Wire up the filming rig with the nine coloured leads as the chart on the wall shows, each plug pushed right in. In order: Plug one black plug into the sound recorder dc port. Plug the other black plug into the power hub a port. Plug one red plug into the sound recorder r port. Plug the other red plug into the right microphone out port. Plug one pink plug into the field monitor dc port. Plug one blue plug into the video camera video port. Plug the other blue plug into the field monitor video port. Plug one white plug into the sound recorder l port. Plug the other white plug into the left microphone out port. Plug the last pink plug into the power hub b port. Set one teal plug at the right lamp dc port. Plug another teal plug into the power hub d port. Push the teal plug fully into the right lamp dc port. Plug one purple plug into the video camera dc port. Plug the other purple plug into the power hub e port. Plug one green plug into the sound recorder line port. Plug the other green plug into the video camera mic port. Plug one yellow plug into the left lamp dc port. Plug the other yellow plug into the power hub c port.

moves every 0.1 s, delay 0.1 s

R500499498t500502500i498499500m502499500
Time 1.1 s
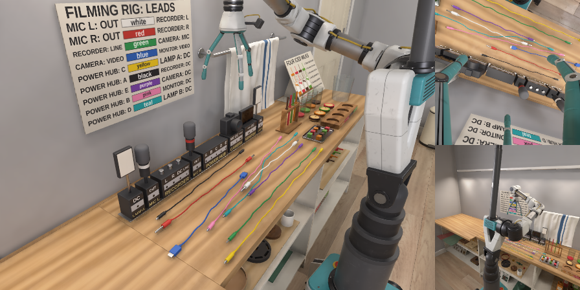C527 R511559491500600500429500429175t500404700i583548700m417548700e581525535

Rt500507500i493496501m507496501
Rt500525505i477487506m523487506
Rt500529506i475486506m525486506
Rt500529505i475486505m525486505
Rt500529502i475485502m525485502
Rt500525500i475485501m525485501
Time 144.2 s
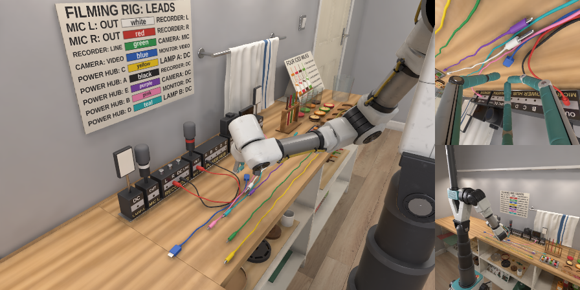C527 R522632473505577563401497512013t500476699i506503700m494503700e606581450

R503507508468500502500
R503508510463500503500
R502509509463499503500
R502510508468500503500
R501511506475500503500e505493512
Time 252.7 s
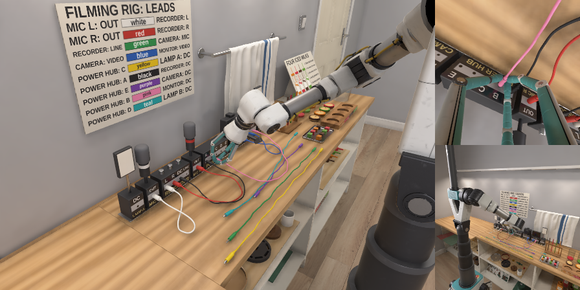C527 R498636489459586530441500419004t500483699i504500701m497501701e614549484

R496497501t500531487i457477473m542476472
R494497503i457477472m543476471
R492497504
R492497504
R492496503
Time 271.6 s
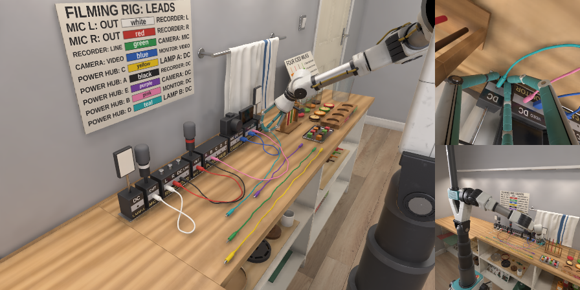C527 R554637566460586532438500422014t500474700i506503700m494503700e645531488

R500498499t500503500i496498500m503499500
Rt500505500m504498500
R501498500t500505500i496498499
Rt500505500i497499499
Rt500505500
R501498499t500505500
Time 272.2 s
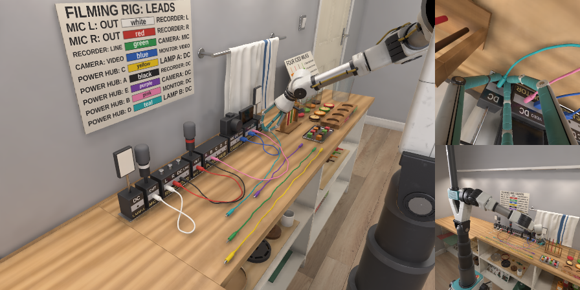C527 R554637566460586532437500422008t500480700i505502701m495502700e645531488

R501496499500498500500t500504499i492496497m508496497
R501494500500497500500t500509497i484491493m515492493
R501493500500497500500t500515494i477487488m522487488
R500493500500497500500t500516494i476487488m523488488
Ri476487488m523488489
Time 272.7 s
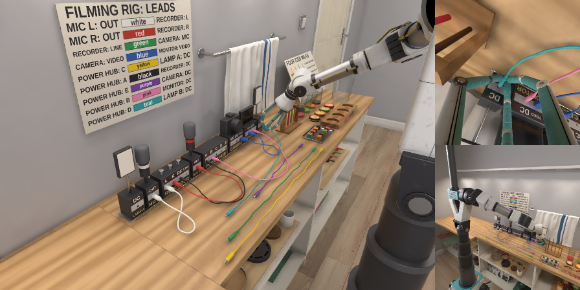C527 R554636567459586531440500420005t500483699i505502700m497501700e645531489

R499496500
R499497500501499500500
hold
hold
R497497499t500518494i471485485m526485486
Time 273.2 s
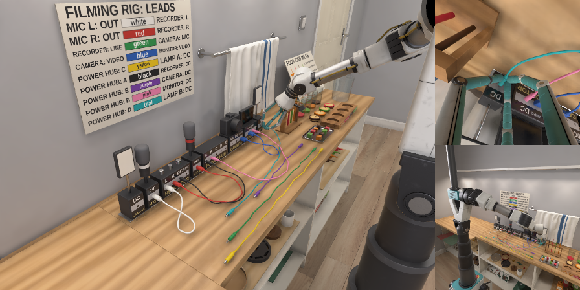C527 R555636567459586530441500419004t500483698i505501700m497501699e645530489

R495496500t500528488i460478475m537479476
R493496501t500530487i458477473m539478474
R491495503m539478474
R491496502i457477472
R491496502
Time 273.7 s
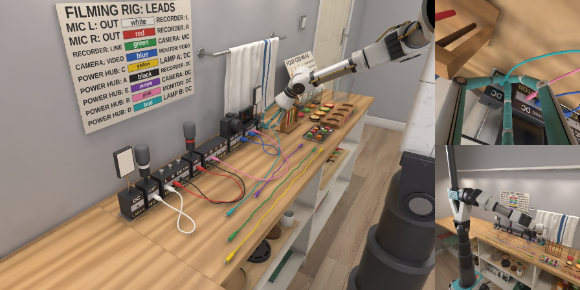C527 R554635568459586530441500419002t500486697i506502701m499502699e644530489

Rt500522492i456479473m535480477
Rm531477478
R501496504t500481510i501513504m479499508
Rt500484511
Rt500486509
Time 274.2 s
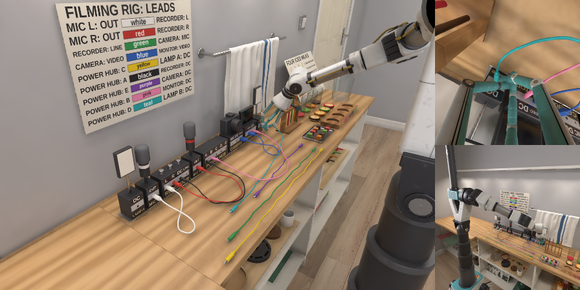C527 R551635567458586529442499419011t500505692i500487696m518502693e642531489

Rt500493506
Rt500499501i486504497m498491500
Rt500511495i470494488m514482491
Rt500521488i457486476m527474480
Rt500524486i454485473m529473477
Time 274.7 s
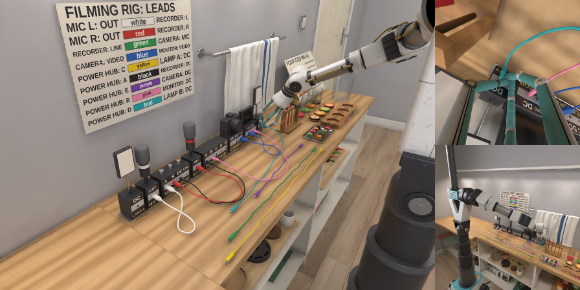C527 R551635568458586530442500419003t500501697i507493700m511505696e642531489

Rt500521489
Rt500512494i466491480m514476485
Rt500481509i511519510m478498510
Rt500482509i510519511m478498512
Rt500482508i510520510m478498511
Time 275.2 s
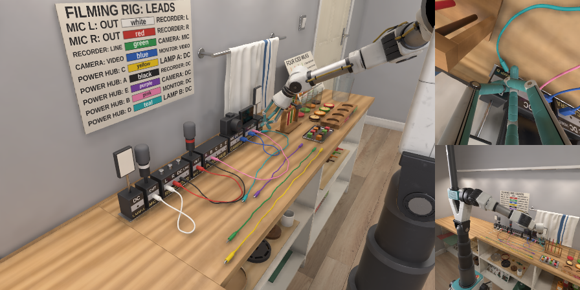C527 R551635569458586530441500419033t500514690i488478689m529496687e642531489

Rt500485505i508519506m481500507
Rt500485505i507519506m482500507
Rt500485504i507519505m482500506
Rt500485504i505518504m482500505
Rt500485504i505518504
Rt500484505m482501506
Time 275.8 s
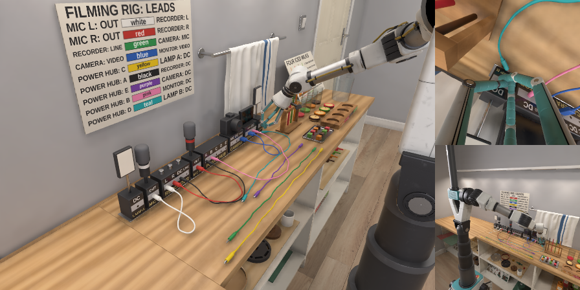C527 R551635569458586530442500419009t500502694i502485695m515500693e642531489

Rm481502507
Rt500484505
Rt500484504
Rm481502506
Rt500484504
R501497498t500483505
R501495496t500483505i504519505m480503507
R502491495t500483505i504519505
R506484492t500483505i504519505
R511478490t500483505
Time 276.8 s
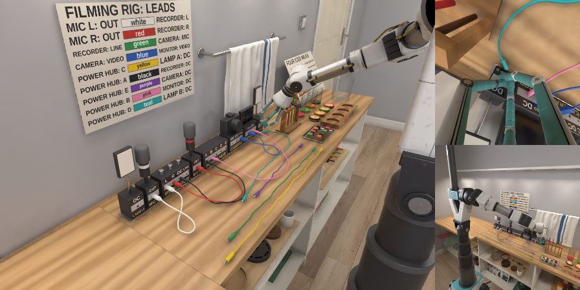C527 R551634568458586530441500419008t500500694i502483694m514500692e643530489

R518476486499499500500t500483505i504519506m481503507
R523478485499496498500t500483505i504519506
R525483487497490493500
R522489492495482488500i504519506
R512495499494473482500i504519506
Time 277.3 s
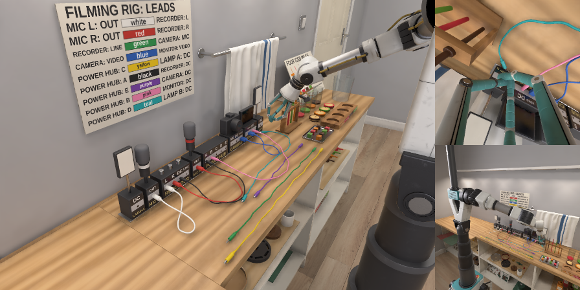C527 R560625563460587527445501416008t500498695i503482694m511502694e652521489

R502500503494468478500t500483504
R494503505495466476500e439520512
R490506508497469477500i504519506
R485509513499476482500t500483504i505519506
R481513517501485488500t500483504i505519506
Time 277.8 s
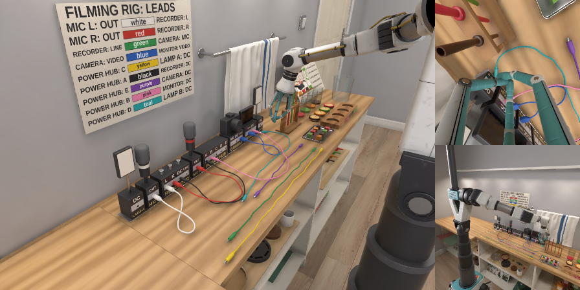C527 R563626564482598506490504401007t500496695i503480694m501505698e634525493

R481513516502492493500t500483504
R485510512502496496500t500482504i504519506
Ri504519506
R498500501t500482504i505519506
Rt500482504i505519506
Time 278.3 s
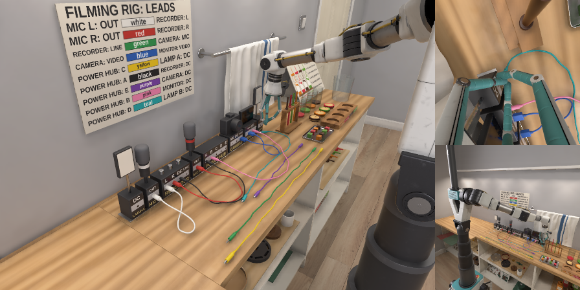C527 R556632571493600504505505400011t500493695i504479693m495503700e610531493

Rt500482504i504519506
Rt500483504i502517505
Ri497508501
hold
Re491507497
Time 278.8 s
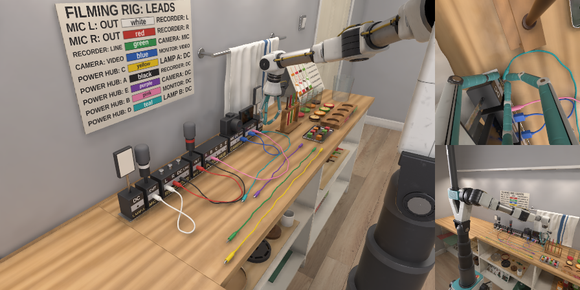C527 R556632571493600505505505400014t500474700i507500700m495503700e610531493

hold
R503496495e498509497
R508493494e508505500
R516486491500501499500
R523480488
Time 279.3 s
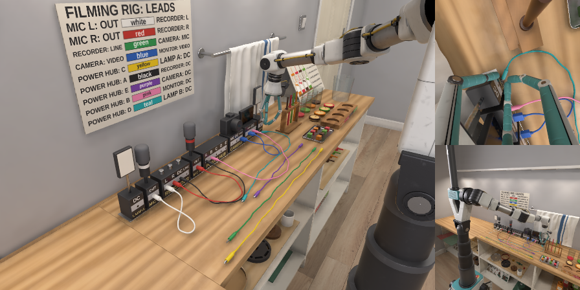C527 R558631570493600505505505400014t500474700i506503700m494503700e615533492

R524480489499505499500
R522486494497510497500
R513497504496513496500
R502509512496513496500
R495515514496511497500
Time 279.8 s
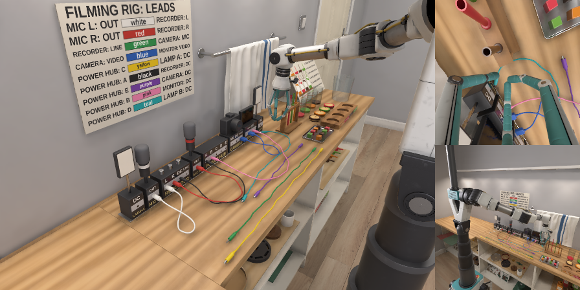C527 R566626568497600503495503400014t500474700i506503700m494503700e622531493

R494513510
R495512501498503498500e435495492
R498505500501501499500e440490493
R499497502e452489492
R500492501e474494494
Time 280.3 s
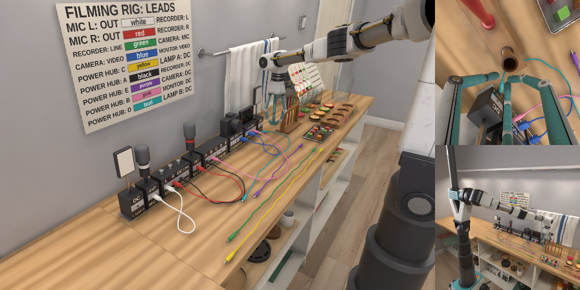C527 R564633574499600498485498401014t500474700i506503700m494503700e590529490

hold
hold
hold
hold
hold
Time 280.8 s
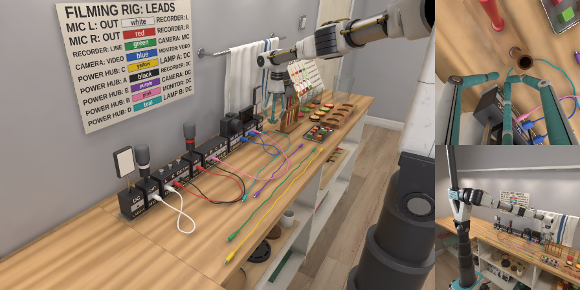C527 R564632575500600500485500401014t500474700i506503700m494503700e588529489

Rt500509502
hold
Rt500510501
Rt500513498
hold
hold
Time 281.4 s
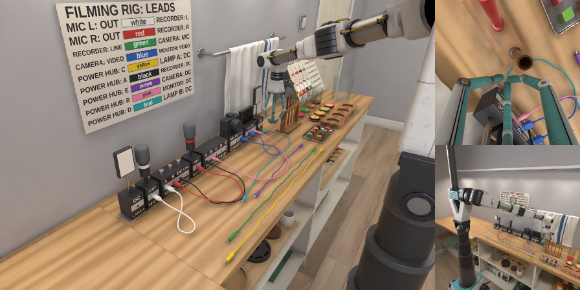C527 R564632575500600500485500401005t500487701i506503700m494503700e588529489

hold
hold
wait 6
R501496492501500500500e534497510
R502495484e564493517
R506492475e575492517
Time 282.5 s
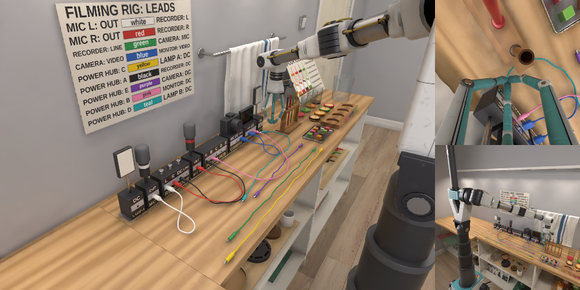C527 R563632574500600500485500401001t500493700i506503700m494504700e599528493

R506491468
R502490468
R500490468499501500500
R499486467499506500500
R499484466499514501500
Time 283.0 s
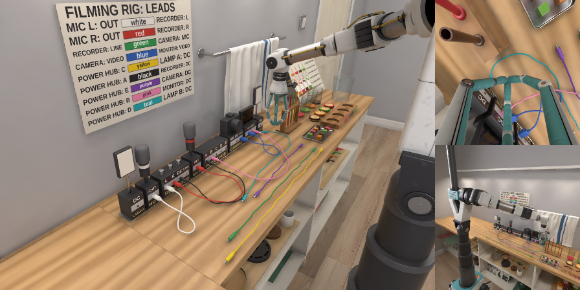C527 R565628561500600501482501402001t500493700i506503700m494504700e624523495

R497484465500525501500
R496487465500534501500
R494492465499540500500
R494497465499543500500
R494500465499545500500
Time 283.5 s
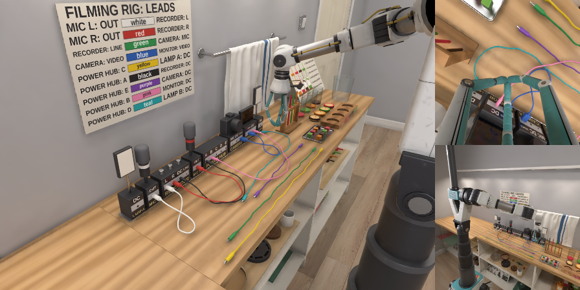C527 R563624547500600501441501419001t500493700i506503700m494504700e633520495

R494501466500546501500
R494501466500546501500e507499499
R494501465500546501500
R494501466499546500500
R495502465499546500500
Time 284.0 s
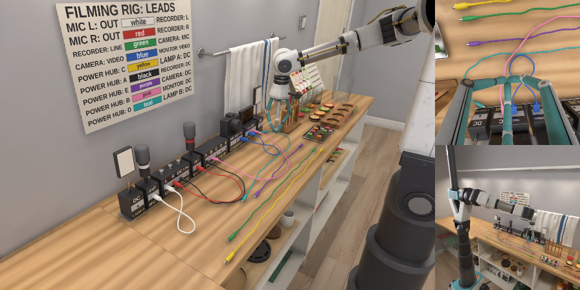C527 R560625532500600501403500478001t500493700i506503700m494504700e638519494

R494502466499545500500
R494503465500544501500
R494507465500538501500
R494513464500532500500
R495515469500523500500
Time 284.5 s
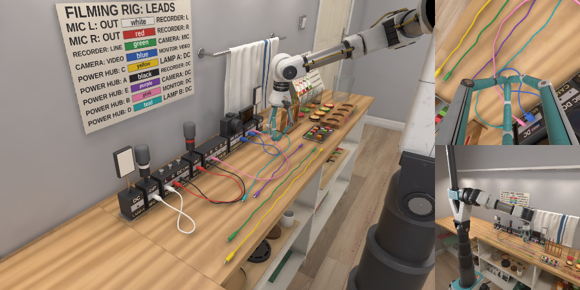C527 R557627516500600501410500543001t500493700i506503700m494504700e640521493

R496513476500515500500
R498507486
R500502493500503501500
hold
hold
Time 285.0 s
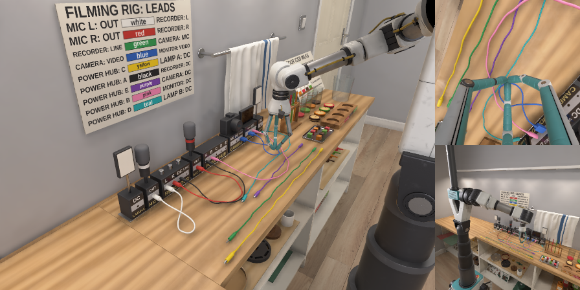C527 R556632509500600501419499558001t500493700i506503700m494504700e640524492

hold
R500504500
R499511501
R499519501e491507500
R499524502
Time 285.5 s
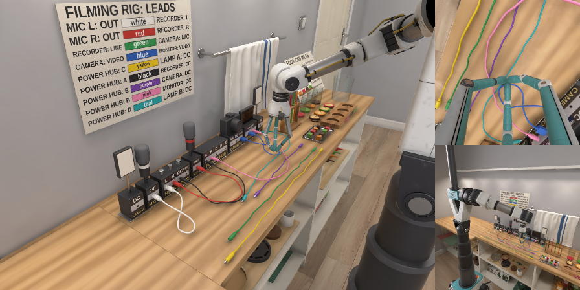C527 R556636509500600501419499559001t500493700i506503700m494504700e639526492

R499522501500500500500
R500518500
R499511497
R497506493
R492502487
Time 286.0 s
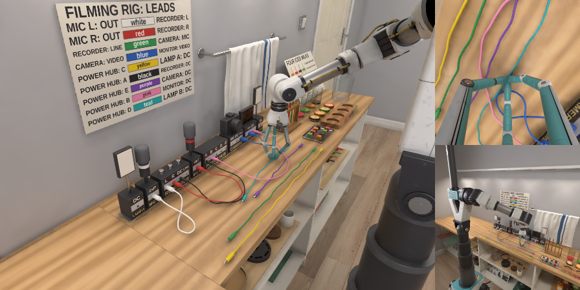C527 R555644510500600501419500559001t500493700i506503700m494504700e636529492

R487500480
R483500475i499500499
R482500472m501499499
R482500472m501498499
R482500472i499500500m502498499
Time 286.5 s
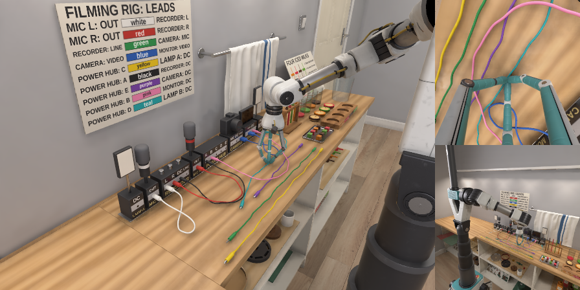C527 R548644500500600501419499559001t500494699i506504699m494504699e631533491

R482500472m501499500
R483500473e486508499
R483500473e485507499
R483500474i500499500
R487496479500499500500
